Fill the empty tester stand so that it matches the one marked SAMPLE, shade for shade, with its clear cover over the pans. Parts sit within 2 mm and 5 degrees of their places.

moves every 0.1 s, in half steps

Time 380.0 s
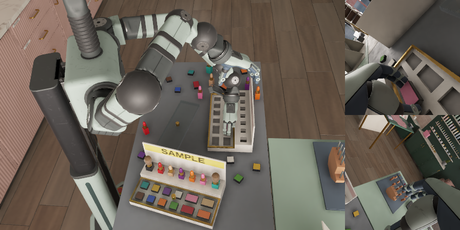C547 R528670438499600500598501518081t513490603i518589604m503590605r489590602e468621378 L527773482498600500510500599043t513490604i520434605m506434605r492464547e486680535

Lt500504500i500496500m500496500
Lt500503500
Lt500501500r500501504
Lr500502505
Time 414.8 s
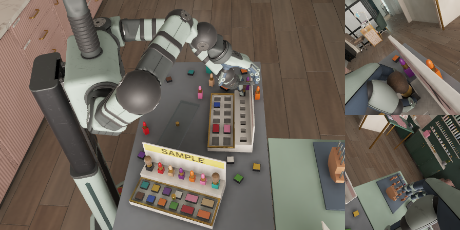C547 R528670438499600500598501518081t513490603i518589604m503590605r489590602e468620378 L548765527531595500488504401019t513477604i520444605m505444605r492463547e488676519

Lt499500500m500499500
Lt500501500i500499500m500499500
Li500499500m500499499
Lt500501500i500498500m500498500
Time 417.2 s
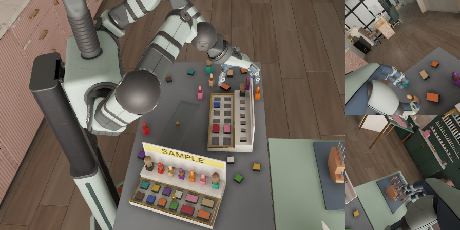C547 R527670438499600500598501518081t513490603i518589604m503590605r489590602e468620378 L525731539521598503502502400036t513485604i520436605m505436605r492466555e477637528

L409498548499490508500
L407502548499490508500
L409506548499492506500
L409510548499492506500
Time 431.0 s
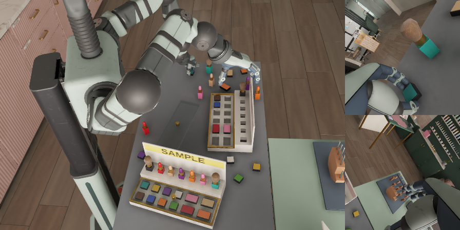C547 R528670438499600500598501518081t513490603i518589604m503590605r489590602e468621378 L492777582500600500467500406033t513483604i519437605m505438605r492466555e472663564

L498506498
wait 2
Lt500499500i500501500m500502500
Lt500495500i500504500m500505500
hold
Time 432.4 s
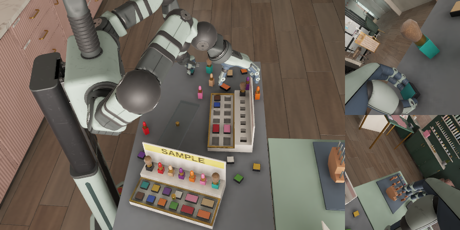C547 R528670438499600500598501518081t513490603i518589604m503590605r489590602e468621378 L493776581500600500467500406024t513478604i520441605m505442605r492466552e472663563

L503458492500496500500r500500498
L510444483500496500500r500500498
L520434468500494500500
L532432454500494500500i500504499r500500498
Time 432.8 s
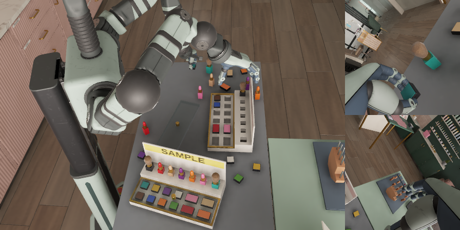C547 R527670438499600500598501518081t513490603i518589604m503590605r489590602e468621378 L496763576500600500471500404023t513478604i519442605m505443605r492466550e472653561

L542440441500494500500
L550450430500492500500
L556462425500492500500r500499498
L559474423500492500500
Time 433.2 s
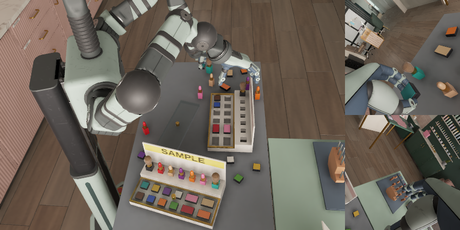C547 R528670438499600500598501518081t513490603i518589604m503590605r489590602e468621378 L508753561501600500476500403023t513478604i520442605m505442606r492466548e476646549

L557486419500492500500
L559494419500494500500
L559506419500494500500t500490498r500499499
L557516421500492500500
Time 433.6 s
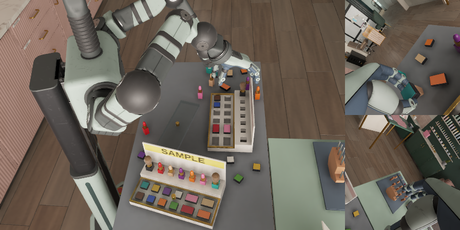C547 R528670438499600500598501518081t513490603i518589604m503590605r489590602e468621378 L521753543500600500482500402023t513479604i520442605m505442606r492465547e483650533

L554528424500492500500
L549540434500494500500
L537548448500496500500
L525552465500496498500
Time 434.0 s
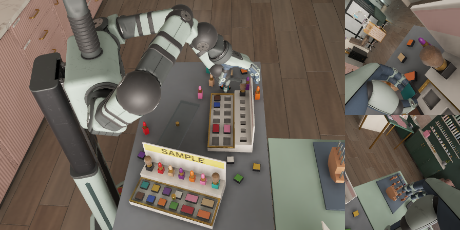C547 R528670438499600501598501518081t513490603i518589604m503590605r489590602e468621378 L531763529500600500487500401023t513479604i520442605m505442606r492464547e487663517

L512546483500496498500
L503536494
L500518500
L498504502
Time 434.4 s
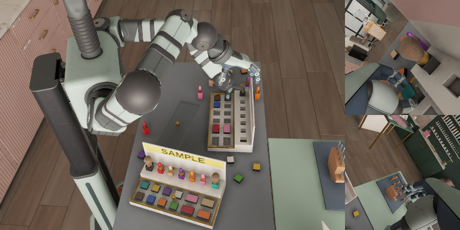C547 R528670438499600500598501518081t513490603i518589604m503590605r489590602e467621378 L533769528500600501488501401023t513479604i520442605m505442606r492464547e488672513

hold
hold
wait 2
L497498504500498500500
hold
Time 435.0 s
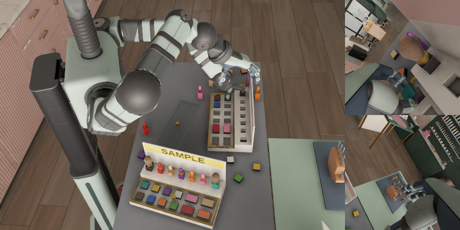C547 R528670438499600501598501518081t513490603i518589604m503590605r489590602e468621378 L532769528500600501489501401023t513479604i520442605m505442606r492464547e488672513

hold
hold
L496504501500502498500
L496510499500504498500
L496510499
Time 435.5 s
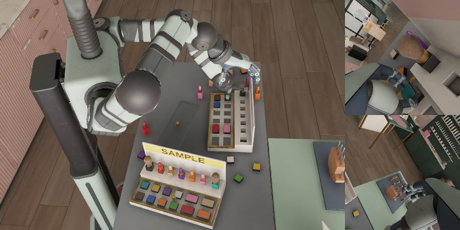C547 R528670438499600501598501518081t513490603i518589604m503590605r489590602e468621378 L532771528501600501487501401023t513479604i520442605m505442606r492464547e488673513

L498508502
L498506502
L496506501
L496504501
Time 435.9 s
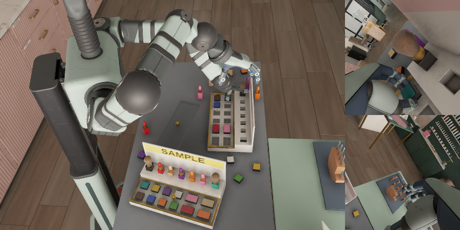C547 R528670438499600501598501518081t513490603i518589604m503590605r489590602e468621378 L532772528501600501487501401023t513479604i520442605m505442606r492464547e488675513

L498502502
L498502502
hold
hold
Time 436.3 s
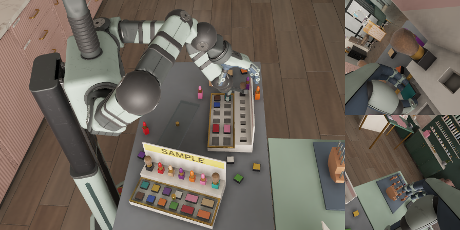C547 R528670438499600501598501518081t513490603i518589604m503590605r489590602e468621378 L532773528501600501487501401023t513479604i520442605m505443605r492464547e488675513

L498500502498502500500t501495499i500502500m500503499
Lt500499500i500499500m500500501
Lt500501500m500499500
Li500499500
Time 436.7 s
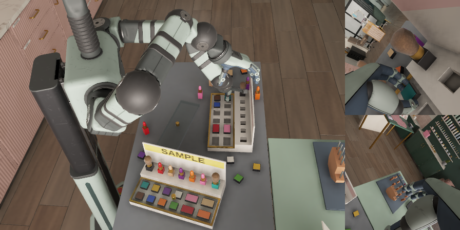C547 R528670438499600501598501518081t513490603i518589604m503590605r489590602e468621378 L532773528501600500486500401026t513480605i520441605m505443605r492464547e488675513

Lt500501500i500499500m500498500
Li500498500m500498500
Lt500502500i500496500m500495500
Li500496500
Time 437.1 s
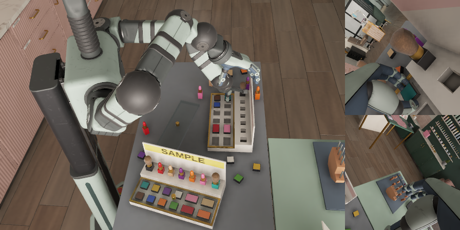C547 R528670438499600501598501518081t513490603i518589604m503590605r489590602e468621378 L532773527501600500486500401028t513482605i520440605m505441605r492464547e488675513

Li500495500m500495501
Lm500495501
L497498506
L497492506500498500500i500496501
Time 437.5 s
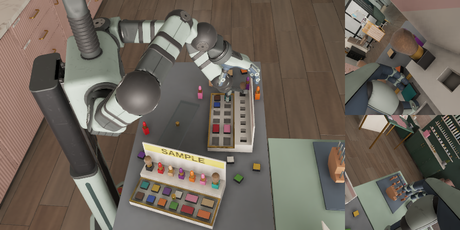C547 R528670438499600501598501518081t513490603i518589604m503590605r489590602e468621378 L532772527501600500486500401031t513483605i519438605m505439605r492464547e488674513

L497484506m500495502
L497478504m500497501
L496470501i500501500m500501500r500501502
L496458501t500501500i500503500r500502505
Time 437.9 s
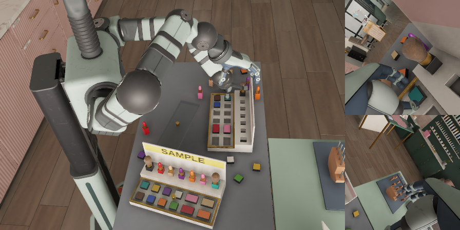C547 R528670438499600500598501518081t513490603i518589604m503590605r489590602e468621378 L532767528501600500487500401034t513483605i519436605m505436606r492465548e488670514

L498444502r500502505
L498428502r500501505
L498416502r500500504
L498406502r500500503
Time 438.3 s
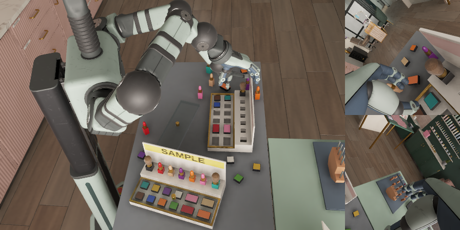C547 R528670438499600500598501518081t513490603i518589604m503590605r489590602e468621378 L532750528501600500487500401033t513483604i519438605m505437606r492466554e486658516

L498406502r500500502e483438510
L496418501e483448508
L498432502r500500501
L498450502e485466488
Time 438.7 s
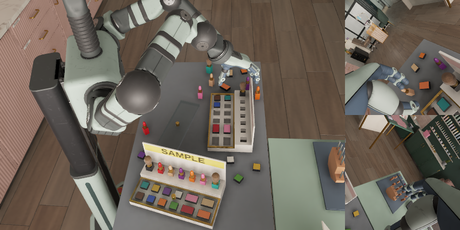C547 R528670438499600500598501518081t513490603i518589604m503590605r489590602e468620378 L532734528501600500487500401033t513484604i519438605m505437606r492466555e482645518

L498468502e488476484
L496486499e495492491
Le500502498
L497498504
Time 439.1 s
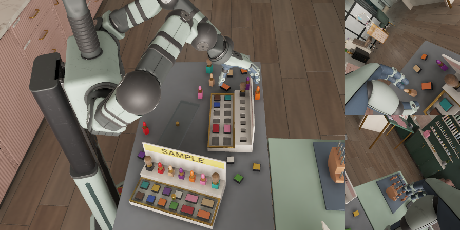C547 R528670438499600501598501518081t513490603i518589604m503590605r489590602e468621378 L532731527501600500487500401033t513484604i519438605m505437606r492466555e480641516

hold
B500501498
B498503492
B496506484
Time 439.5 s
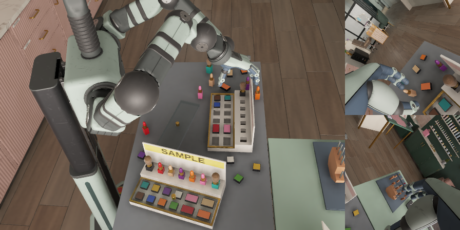C547 R527670437499600501599501516081t513490603i518589604m503590605r489590602e466621378 L533731526501600500485500401033t513484604i519438605m505437606r492466555e480641516

B495510476
B494513467
B492516459
B490519453
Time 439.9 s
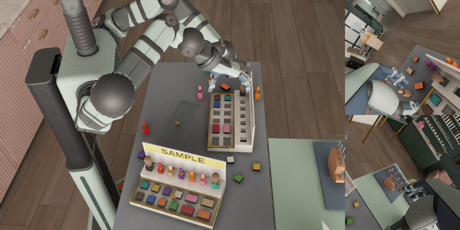C547 R519670429499600501600501505081t513490603i518589604m503590605r489590602e454620378 L534731518501600500475500403033t513484604i519438605m505437606r492466555e481641514

B489522446
B488524439
B487526433
B486529429
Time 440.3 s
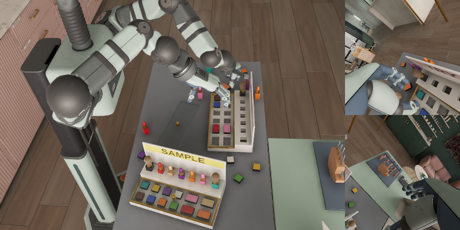C547 R503670418499600501599501486081t513490603i518589604m503590605r489590602e431621380 L535731502501600500456500410033t513484604i519438605m505437606r492466555e483641509

B486530427
B486531423
B486531422
B485532420
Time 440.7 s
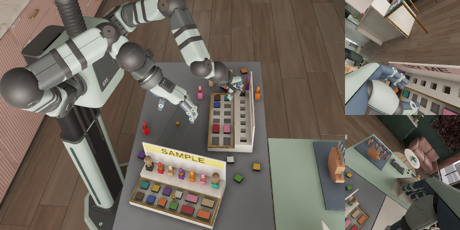C547 R481670410500600501593501463081t513490603i518589604m503590605r489590602e402621389 L533731484501600500436500423033t513484604i519438605m505437606r492466555e483641502

B485533419
B485533419
B485532421
B485531423
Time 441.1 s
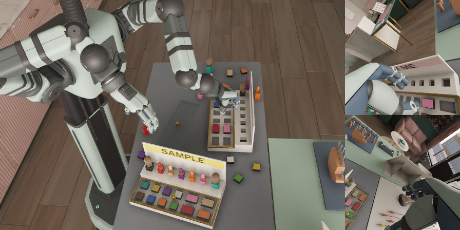C547 R457670406500600501581501441081t513490603i518589604m503590605r489590602e376621406 L525731465501600499419500441033t513484604i519438605m505437606r492466555e482641496

B486529427
L500500502 B487527431
B488526435
B488524441
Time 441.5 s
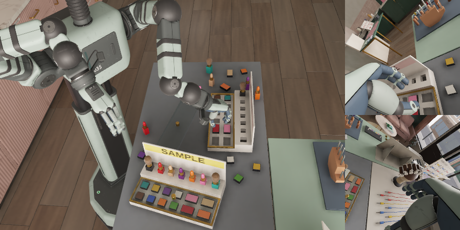C547 R437670408500600501567501425081t513490603i518589604m503590605r489590602e356621425 L516731451501600499409500459033t513484604i519438605m505437606r492466555e479641490

B489521448
B491518455
B493515461
B494512470
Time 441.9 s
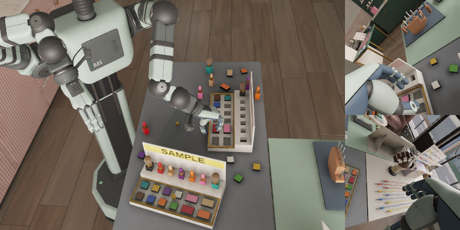C547 R424670412500600501556501417081t513490603i518589604m503590605r489590602e346621440 L508731444500600499404500472033t513484604i519438605m505437606r492466555e477641487

B495509477
B497505486
B499502494
hold
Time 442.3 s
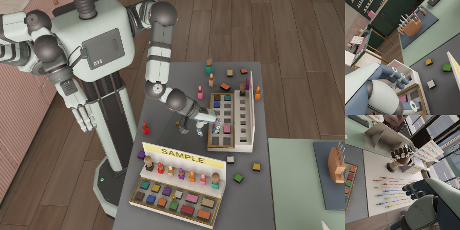C547 R421670413500600501553501415081t513490603i518589604m503590605r489590602e343621446 L506731442500600499403500475033t513484604i519438605m505437606r492466555e476641486

hold
hold
hold
hold
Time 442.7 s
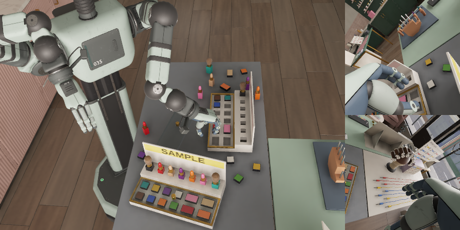C547 R421670412500600501553501415081t513490603i518589604m503590605r489590602e343621446 L506731442500600499403500475033t513484604i519438605m505437606r492466555e476641486

L484504514502494500500t500497500i500503500m500504500
L466512526506488501500i500502499m500502499
L453520536508484503500t500492499i500504500m500504499r500500498
L442524543509480505500t500498500i500501500m500502500r499500500e478510487
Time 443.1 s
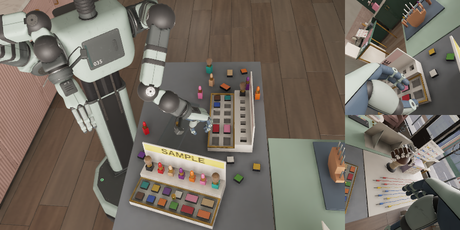C547 R421670412500600501553501415081t513490603i518589604m503590605r489590602e343621446 L498734448499600503406500466025t513479604i519441605m505440605r492466555e474642485

L431528551511474506500t500498499i500501500m500502500r499500500e470512486
L424530557511472506500t500502500r500500501e474516484
L422532558513472506500e475514489
L423532561513470508500e481518487
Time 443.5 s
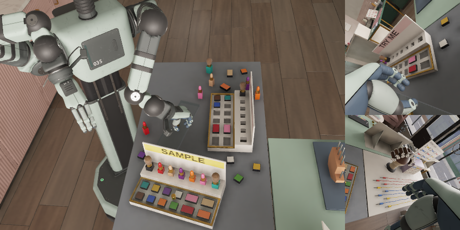C547 R421670412500600501553501415081t513490603i518589604m503590605r489590602e343620446 L481741460493599512415500447025t513480604i519442605m505442605r492466555e468645482

L424532559511470510500
L422532558511472510500
L424532559511472510500
L423532561511470511500
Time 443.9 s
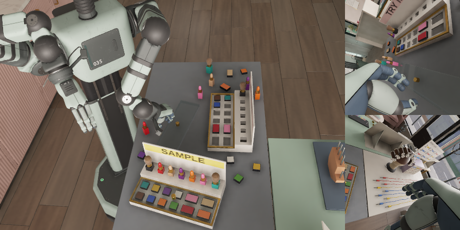C547 R421670412500600501553501415081t513490603i518589604m503590605r489590602e343620446 L463749473483597517430500429025t513480604i519442605m505442605r492466555e469650480

L424532559509472511500
L428530557509474511500
L433526552507476511500
L444522543505478509500
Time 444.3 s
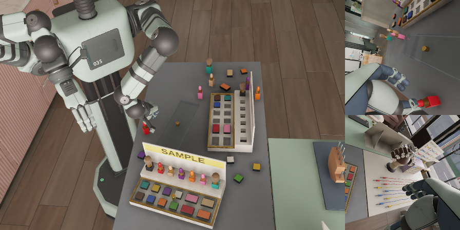C547 R421670412500600501553501415081t513490603i518589604m503590605r489590602e343621446 L447755484472594518445500417025t513480604i519442605m505442605r492466555e476660479

L457518535505482507500
L470512526503488506500
L484506514
hold
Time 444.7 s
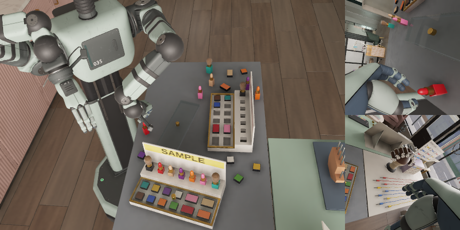C547 R421670412500600501553501415081t513490603i518589604m503590605r489590602e343621446 L442757489468593518451500413025t513480604i519442605m505442605r492466555e479665479

L500500502500500500500
hold
L501500504
L502510502
L502524500500498500500
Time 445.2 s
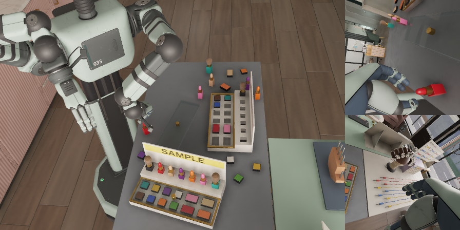C547 R421670412500600501553501415081t513490603i518589604m503590605r489590602e343621446 L442759488468593518451500413025t513480604i519442605m505442605r492466555e479666479

L502532500
L500534502
L500530502
L499526504
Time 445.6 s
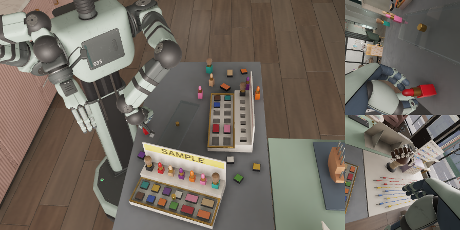C547 R421670412500600501553501415081t513490603i518589604m503590605r489590602e343621446 L442766488467593518452500412025t513480604i519442605m505442605r492466555e477671478

L502520502
L501512504
L500504502
hold
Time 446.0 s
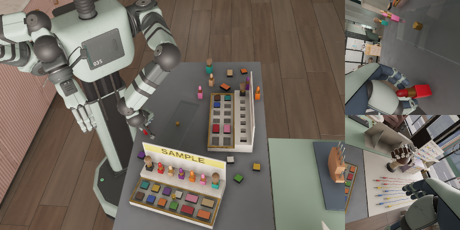C547 R421670412500600501553501415081t513490603i518589604m503590605r489590602e343621446 L442769488468593518452500412025t513480604i519442605m505442605r492466555e476674477

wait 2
L501500504t500498500i501502500m500503500
Lt500494500i501506500m500504500
Lt500491500i500509500m500504500
Lt500496500i500504500m500504500
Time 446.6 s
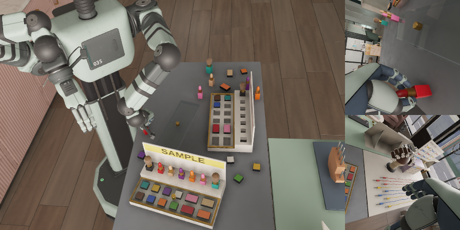C547 R421670412500600501553501415081t513490603i518589604m503590605r489590602e343621446 L442769488468593518452500412014t513474604i520448605m505446605r492466555e476674477

Lt500497500i500504500m500504500
Lt500502500i500499500m500504500
Lt500499500i500501500m500500499
Lt500494498i499502499m500501499r500500499
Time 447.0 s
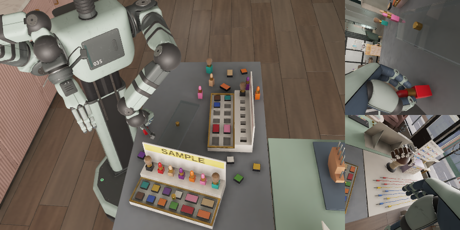C547 R421670412500600501553501415081t513490603i518589604m503590605r489590602e343621446 L442769488468593518452500412013t513474604i520448605m505449605r492466555e476674477

Lt500492498i499504499m500502499r500500497
Li499504499
L502492502500504500500
L504478503500512500500t501494499i499504499m500503499r500500498
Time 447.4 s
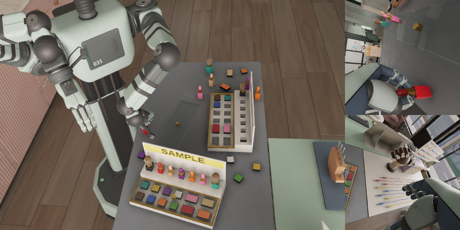C547 R421670412500600501553501415081t513490603i518589604m503590605r489590602e343621446 L442768488468593519450500413010t512472604i520449605m505449605r492466553e476673477

L514466502500520498500i499505499r500500498
L526458501500528498500r500500498
L540458501500534500500t501492498m500504499r500500498
L552464503500536500500i500505499r500500498
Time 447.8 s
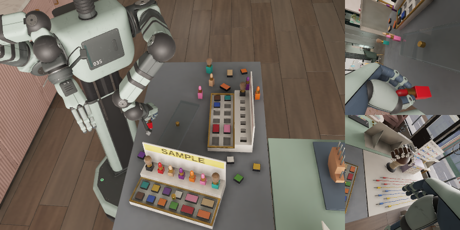C547 R421670412500600501553501415081t513490603i518589604m503590605r489590602e343621446 L449759488474593525432500427010t513472604i520449605m505449605r492466550e473664477

L558470504500536498500i500506498r500500498
L562476506500536498500t501491497m500504498r500499498
L562482506498536498500
L561484508498536498500
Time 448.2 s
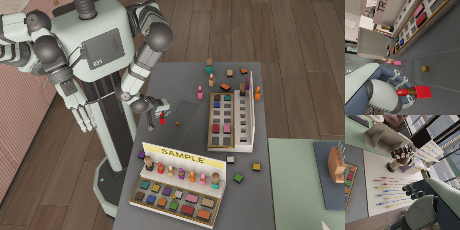C547 R421670412500600501553501415081t513490603i518589604m503590605r489590602e343621446 L463754489483594531414501449009t513472604i521450605m505450605r492465548e471655479

L561486510500536498500r500499499
L563486510500536500500e513478512
L563488512498536500500
L563492514498536498500
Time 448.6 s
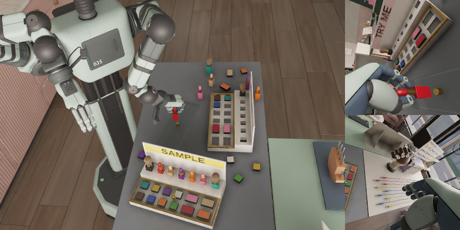C547 R421670412500600501553501415081t513490603i518589604m503590605r489590602e343621446 L477752491493594534403502474009t513472604i521450605m505450605r492465547e474649482

L563492514498536498500
L562492516498538498500
L562494518498538500500
L562496518498536500500
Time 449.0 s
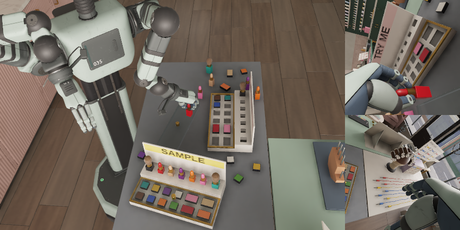C547 R421670412500600501553501415081t513490603i518589604m503590605r489590602e343621446 L491750494503594534400502503009t513472604i521450605m505450604r492465547e477645484

L562496518498536498500
L562496520498536498500
L562498522498536500500
L562498522498536500500t502490497i498505498m500504498r500499500e553500527
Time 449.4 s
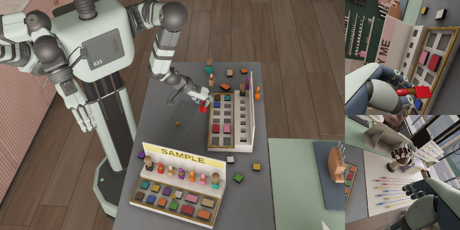C547 R421670412500600501553501415081t513490603i518589604m503590605r489590602e343621446 L505750497513594531405503530009t513472604i521450605m505450604r492464547e484644488

L561498524498536500500m499505498e560500536
L561500526498536500500e565498545
L559500526498536500500i499506498e573494562
L561500526498538500500e588490594
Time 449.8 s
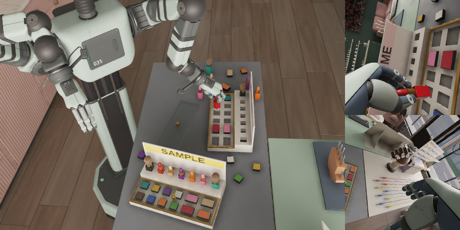C547 R421670412500600501553501415081t513490603i518589604m503590605r489590602e343621446 L519750502521594526417503555009t513472604i520450605m504451604r492464547e499643498

L555502525498534500500e587486618
L545500524498528500500e567482622
L540500521500526500500e552482626
L538500519500526500500e541488631
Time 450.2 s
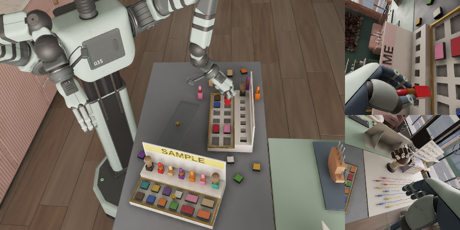C547 R421670413500600501553501415081t513490603i518589604m503590605r489590602e343621446 L530751507525595520430504571009t513472604i520450605m504451604r492464547e515639525

L536502519498526500500e528498623
L536502519498528500500e515504597
L542504522500530500500e509510582
L549506527498534500500e508516578
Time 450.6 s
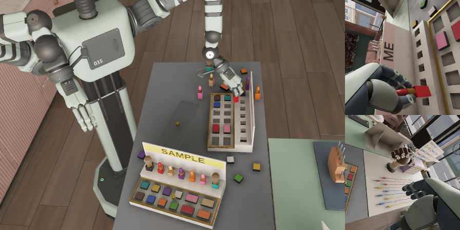C547 R421670413500600501553501415081t513490603i518589604m503590605r489590602e343621446 L539752511529595514446504584009t513472604i520450605m504451604r492464547e519640548

L545510526498534500500e508522560
L535514523498528500500t500490497m501503499e509522538
L520512515498518500500
hold
